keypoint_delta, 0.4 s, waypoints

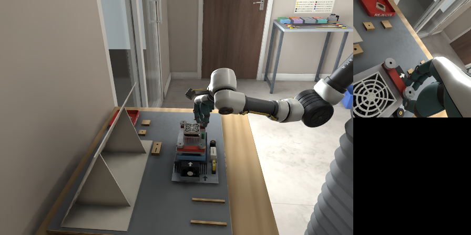R 83 511 809, 1 100 -1, -36 1 93, 20, tips 14 28 124, 24 62 125, 5 63 125, -10 41 56, -22 42 51. Base. Camera 1466, -1 52 85, 100 2 0

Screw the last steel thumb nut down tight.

R501501500526499523472499479t500500500i500501500m500501500r500501500l500500500 B500500500
